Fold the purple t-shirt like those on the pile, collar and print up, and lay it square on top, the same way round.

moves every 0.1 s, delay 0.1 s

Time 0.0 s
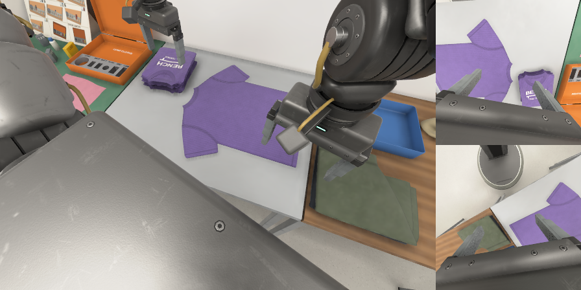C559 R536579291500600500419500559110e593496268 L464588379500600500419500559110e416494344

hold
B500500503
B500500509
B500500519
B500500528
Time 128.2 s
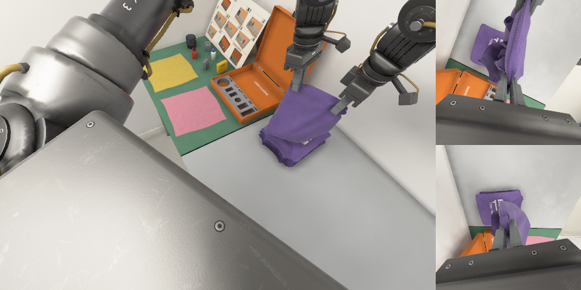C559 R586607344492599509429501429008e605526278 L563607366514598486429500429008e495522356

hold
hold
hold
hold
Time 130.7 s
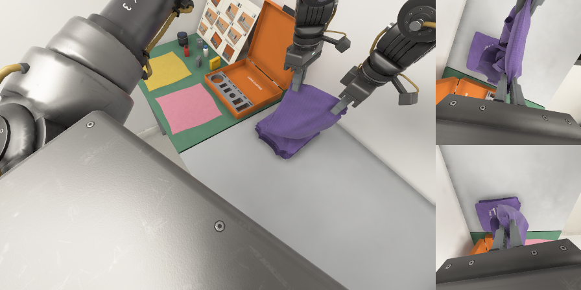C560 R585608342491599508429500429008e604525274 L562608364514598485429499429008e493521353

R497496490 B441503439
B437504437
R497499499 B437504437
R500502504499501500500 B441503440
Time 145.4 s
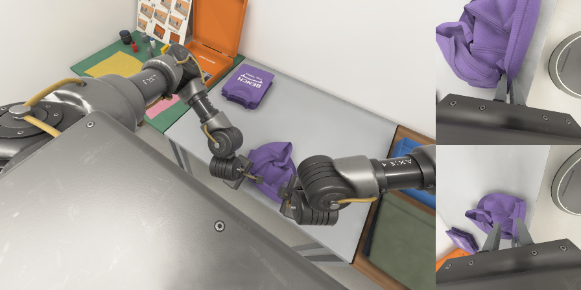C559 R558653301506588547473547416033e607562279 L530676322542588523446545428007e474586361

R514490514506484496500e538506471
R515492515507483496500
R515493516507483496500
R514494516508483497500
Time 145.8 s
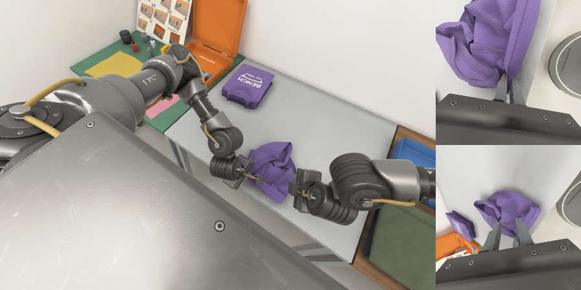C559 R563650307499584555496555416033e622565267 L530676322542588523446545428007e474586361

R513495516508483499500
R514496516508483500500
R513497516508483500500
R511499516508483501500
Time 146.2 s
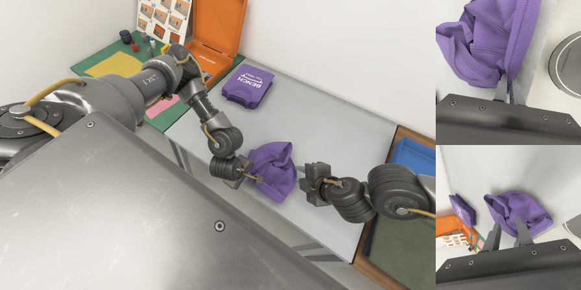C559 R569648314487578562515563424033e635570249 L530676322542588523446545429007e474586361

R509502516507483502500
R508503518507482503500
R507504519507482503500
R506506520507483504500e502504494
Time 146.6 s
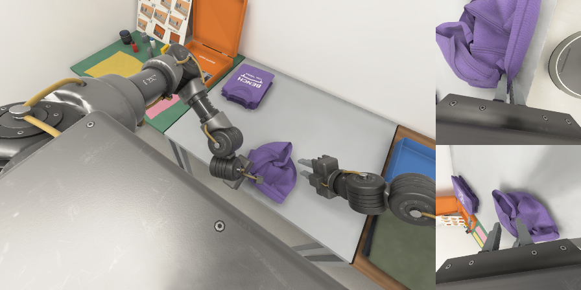C559 R572649321470571563530570435033e639574240 L530676322542588523446545428007e474586361

R504509520506483504500
R503510520506483504500
R502511521506484504500
R502512520506485504500
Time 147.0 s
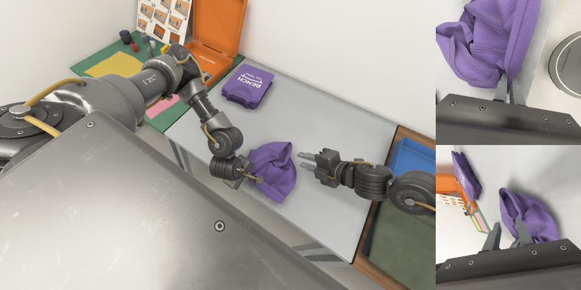C559 R574653329452564560539577450033e638576242 L530676322542588523446545428007e474586361

R501512518505486504500
R500510514503489504500
R500507511502493503500
R500504505501496501500
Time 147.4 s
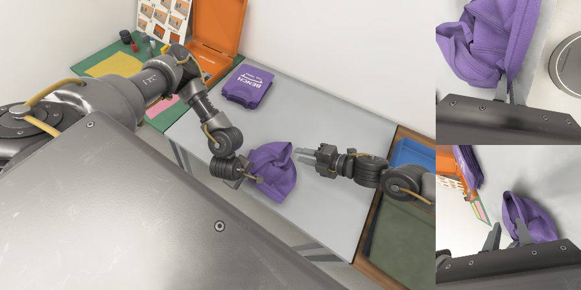C559 R574657336439558555542582461033e633580248 L530676322542588523446545428007e474586361

hold
R500500500500500500500
hold
R500500500
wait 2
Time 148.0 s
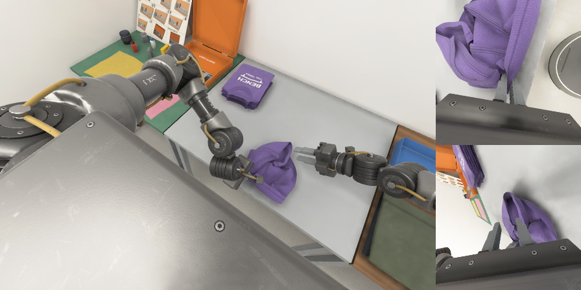C559 R574658336438557554543582461033e633581248 L530676322542588523446545428007e474586361

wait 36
R496504503
R491508507
R485512511
R483514514
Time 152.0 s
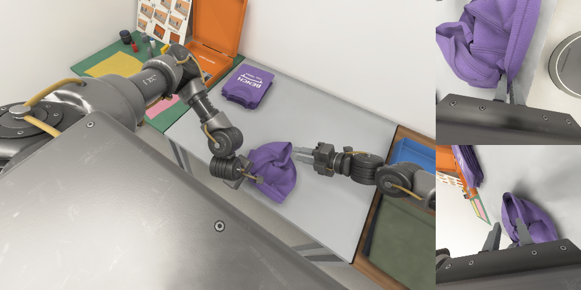C559 R572660338438557554543582461033e630583251 L530676322542588523446545428007e474586361

R482516515
R482516515
R483514513
R485513511
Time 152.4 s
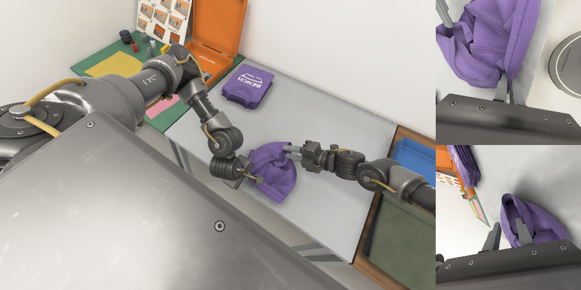C559 R565666344438557554542582461033e622589257 L530676322542588523446545428007e474586361

R488510510
R491508507
R495503504
R498501501
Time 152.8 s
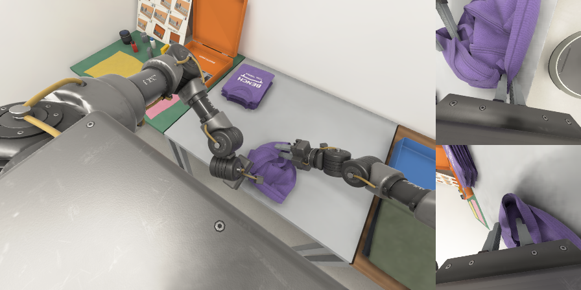C559 R560670347438557554543582461033e617592260 L530676322542588523446545428007e474586361

hold
hold
R500500500500500500468
R500499500
R500498500
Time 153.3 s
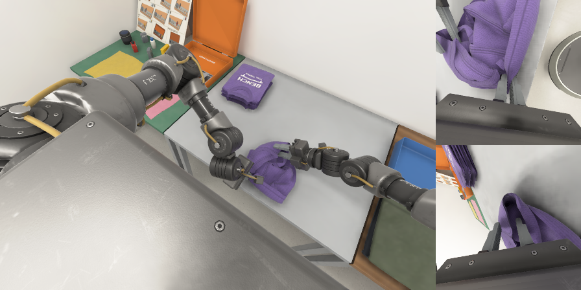C559 R560670347438557554543582461024e617592260 L530676322542588523446545428007e474586361

hold
hold
hold
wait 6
L498501497500500500528
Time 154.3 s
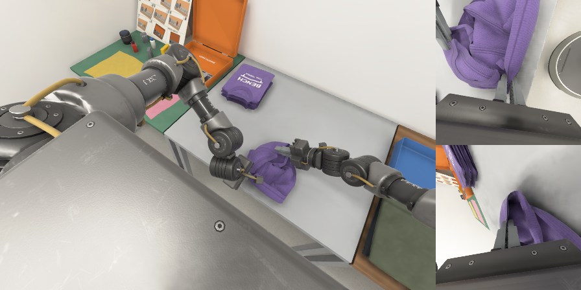C559 R560669347438557554543582461003e618592260 L530676322542588523446545428007e474586361

L496502494
L495503493
L496502494
L496502495
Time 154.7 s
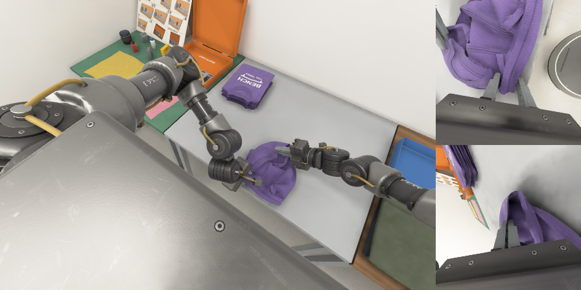C559 R560669347438557554543582461003e618592260 L529677320543587524447545429034e473588361

hold
hold
hold
L497502496497500502526
L496502495494500505500
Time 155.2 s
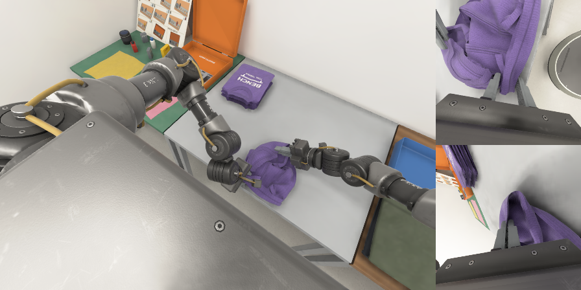C559 R560670347438557554543582461003e617592260 L529677319542588523447545428036e473588360

L494501492491500507500
L490502487488501509500
L489501486488500509500
L492496490488500509500
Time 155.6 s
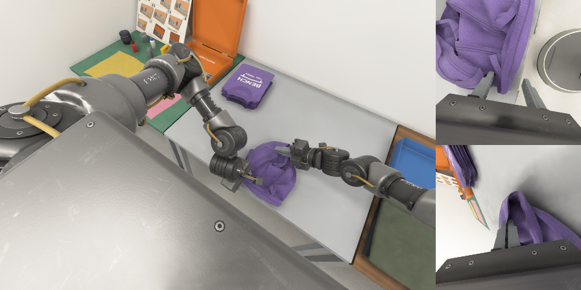C559 R560669347438557554543582461003e618592260 L526677316533594511443529423060e476584362

L491494490488500509500
L490491490489500509500
L491485493491500507500
L492480497494500504500
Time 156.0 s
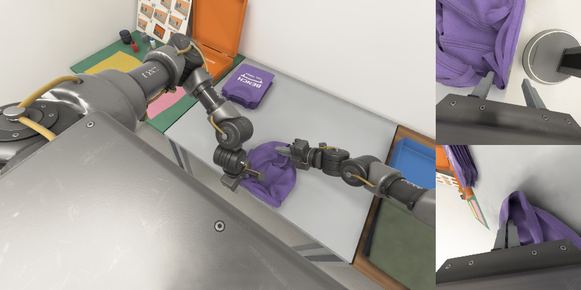C559 R560669347438557554543582461003e617591260 L522673312522597496440510420060e477579363

L493477502497500502500
L494477504
L497477506
L499477508501500499500
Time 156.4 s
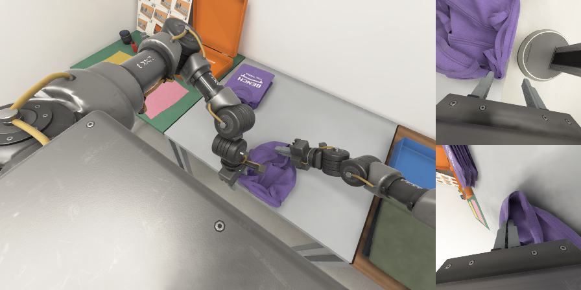C559 R560669347438557554543582461003e618592260 L520664313521598494440507420060e475571366

L501480510503500498500
L501483511503500498500
L502487510503500498500
L502491507503500498500
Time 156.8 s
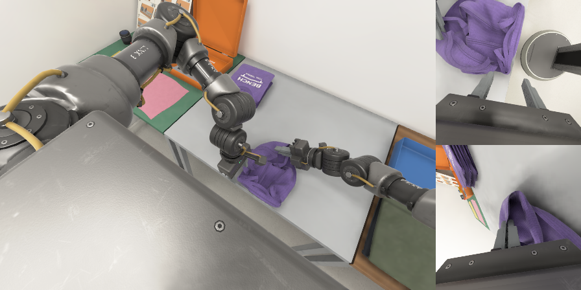C559 R560669347438557554543582461003e618592260 L521657318523597497441512420060e474564367

L501495504
hold
hold
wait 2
R503494498500504500500
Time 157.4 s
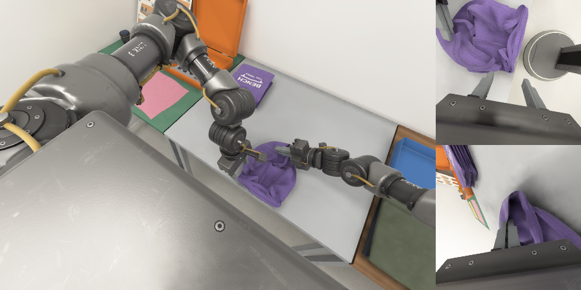C559 R560669347438557554543582461003e618592260 L521655319524597499441514421060e474563368

R506488495500509499500
R508483492499514499500e520490484
R509482490498516499500
R509482489498517499500
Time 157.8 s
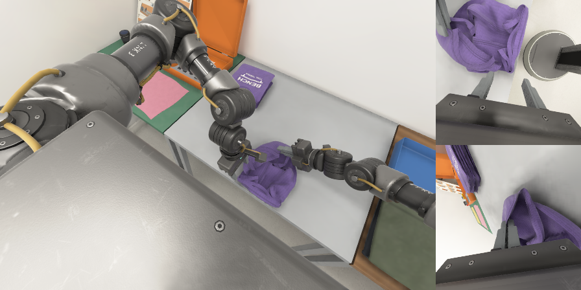C559 R562665345447559561538581455003e624588255 L521655319524597499441514421060e473563368

R509485489498518498500 L500500500
R508487489497518498500
R507490488497518499500
R507491487497518499500
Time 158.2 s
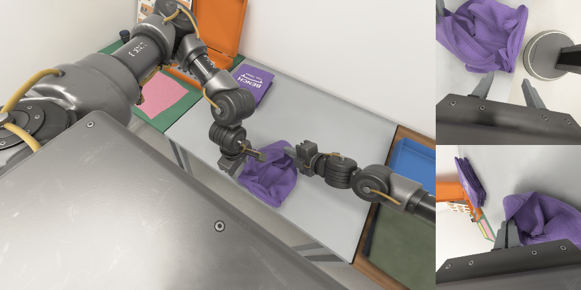C559 R566659341465562570527578444003e629587249 L521655319524597499441514421060e474563368

R505492486497518499500
R504493486497518499500e501499499
R503494485496517499500e499500502
R503495485496518499500e497502503
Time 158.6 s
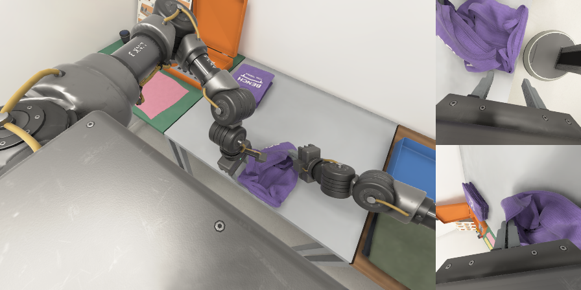C559 R568656335484565574513576436003e630588248 L521655319524597499441514421060e474563368

R502497485496518500500
R500499484496518500500
R500499483496518500500
R499500482496518500500
